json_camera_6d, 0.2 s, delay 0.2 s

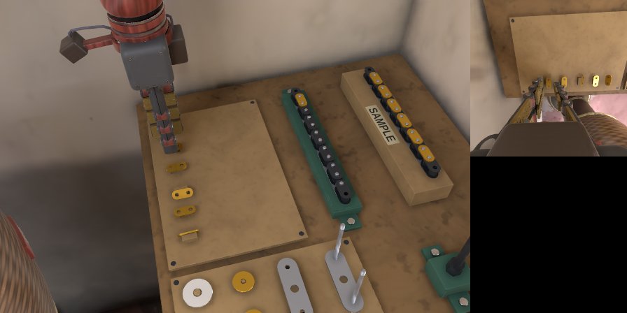R -97 -34 658, 6 64 76, 22 74 -64, 23. Base. Camera 1281, -6 -64 -76
{"arm": {"position": [-0.097, -0.034, 0.658], "rotation": [0.973, -0.209, 0.098, 0.223, 0.738, -0.637], "gripper": 0.023}, "base": [0.000, 0.000, 0.000]}

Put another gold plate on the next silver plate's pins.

{"arm": {"position": [-0.098, -0.028, 0.662], "rotation": [0.972, -0.213, 0.102, 0.228, 0.737, -0.636], "gripper": 0.023}, "base": [0.000, 0.000, 0.000]}
